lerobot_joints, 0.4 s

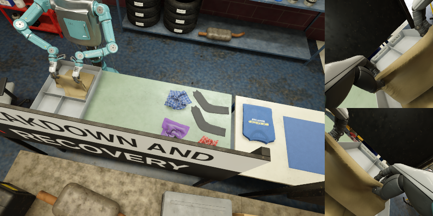R joints 84 25 -115 98 24 -63 103, 528 -90 178, 18 1 -98, 98 1 18, 3, tips 17 41 123, 30 55 124, 4 61 125. L joints 39 23 -55 99 5 -73 56, 532 105 178, 18 0 -98, -98 1 -18, 3, tips 14 -39 123, 20 -57 125, 4 -57 125. Torso joints 455. Base. Camera 1384 939 1585, -46 -4 -89, -18 98 5
{"right_j1.pos": 83.7, "right_j2.pos": 24.7, "right_j3.pos": -114.9, "right_j4.pos": 98.3, "right_j5.pos": 23.9, "right_j6.pos": -63.4, "right_j7.pos": 102.9, "right_grip.pos": 3, "right_thumb_x.pos": 17.5, "right_thumb_y.pos": 40.7, "right_thumb_z.pos": 123.0, "right_index_x.pos": 29.7, "right_index_y.pos": 55.3, "right_index_z.pos": 124.4, "right_middle_x.pos": 4.5, "right_middle_y.pos": 61.2, "right_middle_z.pos": 125.4, "left_j1.pos": 38.9, "left_j2.pos": 22.9, "left_j3.pos": -54.5, "left_j4.pos": 98.6, "left_j5.pos": 4.6, "left_j6.pos": -73.2, "left_j7.pos": 55.9, "left_grip.pos": 3, "left_thumb_x.pos": 13.8, "left_thumb_y.pos": -38.9, "left_thumb_z.pos": 123.4, "left_index_x.pos": 19.7, "left_index_y.pos": -56.8, "left_index_z.pos": 125.2, "left_middle_x.pos": 4.2, "left_middle_y.pos": -57.2, "left_middle_z.pos": 125.5, "t1.pos": 455.5, "forward.pos": 0.0, "left.pos": 0.0, "turn_left.pos": 0.0}

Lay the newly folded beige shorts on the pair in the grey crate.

{"right_j1.pos": 80.4, "right_j2.pos": 24.9, "right_j3.pos": -116.9, "right_j4.pos": 101.5, "right_j5.pos": 19.2, "right_j6.pos": -65.9, "right_j7.pos": 107.1, "right_grip.pos": 0, "right_thumb_x.pos": 19.6, "right_thumb_y.pos": 71.7, "right_thumb_z.pos": 106.9, "right_index_x.pos": 20.3, "right_index_y.pos": 38.0, "right_index_z.pos": 116.2, "right_middle_x.pos": 4.9, "right_middle_y.pos": 48.9, "right_middle_z.pos": 120.0, "left_j1.pos": 33.6, "left_j2.pos": 24.6, "left_j3.pos": -55.9, "left_j4.pos": 101.9, "left_j5.pos": 0.7, "left_j6.pos": -72.6, "left_j7.pos": 58.8, "left_grip.pos": 0, "left_thumb_x.pos": 19.6, "left_thumb_y.pos": -72.1, "left_thumb_z.pos": 106.3, "left_index_x.pos": 19.8, "left_index_y.pos": -33.8, "left_index_z.pos": 114.2, "left_middle_x.pos": 4.8, "left_middle_y.pos": -44.6, "left_middle_z.pos": 119.3, "t1.pos": 456.4, "forward.pos": 0.0, "left.pos": 0.2, "turn_left.pos": 0.0}
